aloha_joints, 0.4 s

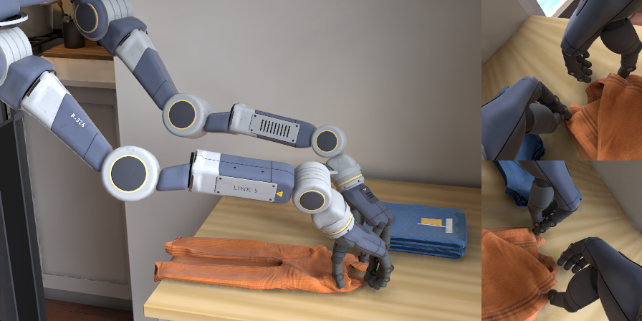R joints -2 55 -27 28 39 -50 -27, 682 -52 23, -5 0 -100, 82 57 -4, 43, tips 15 18 124, 21 76 125, 4 76 126, -12 77 121, -28 79 109. L joints -17 53 28 31 -2 -49 -25, 688 50 20, -6 -9 -99, -93 36 2, 0, tips 12 -51 121, 21 -47 125, 4 -53 126, -13 -47 122, -27 -49 109. Torso joints 610. Base. Camera 789 -1219 707, -25 90 -36, 96 26 -1
[-0.304, 0.927, 0.497, 0.540, -0.041, -0.863, -0.439, 0.00, 0.012, -0.051, 0.121, 0.021, -0.047, 0.125, 0.004, -0.053, 0.126, -0.013, -0.047, 0.122, -0.027, -0.049, 0.109, -0.032, 0.965, -0.474, 0.492, 0.687, -0.865, -0.477, 0.45, 0.015, 0.018, 0.124, 0.021, 0.076, 0.125, 0.004, 0.076, 0.126, -0.012, 0.077, 0.121, -0.028, 0.079, 0.109, 0.610, 0.000, 0.000, 0.000]

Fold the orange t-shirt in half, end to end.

[-0.302, 0.931, 0.497, 0.533, -0.042, -0.860, -0.440, 0.00, 0.019, -0.073, 0.110, 0.019, -0.033, 0.118, 0.004, -0.043, 0.121, -0.013, -0.048, 0.122, -0.027, -0.049, 0.109, -0.049, 0.974, -0.463, 0.429, 0.706, -0.823, -0.511, 0.46, 0.015, 0.018, 0.124, 0.021, 0.076, 0.125, 0.004, 0.076, 0.126, -0.012, 0.077, 0.121, -0.028, 0.079, 0.109, 0.610, 0.000, 0.000, 0.000]
